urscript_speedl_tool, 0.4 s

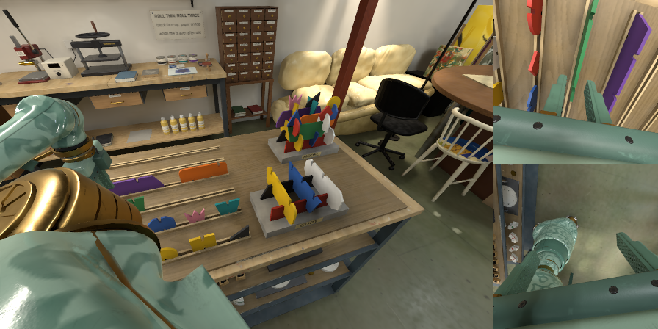R 413 230 -88, 0 100 0, 69 0 -72, 110. L -371 382 337, 1 100 1, -28 0 96, 26. Base. Head 46 41. Camera 523, 0 66 76, 100 0 0

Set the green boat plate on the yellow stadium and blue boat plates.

speedl(in_tool([0.000, 0.000, 0.000, 0.00, 0.00, 0.00]), a=5) # right
rq_move(0) # right
speedl(in_tool([0.042, 0.013, 0.061, -0.02, 0.00, -0.02]), a=5) # left
rq_move(194) # left
set_base([0.000, 0.000, 0.000])
set_head([0.00, 0.00])
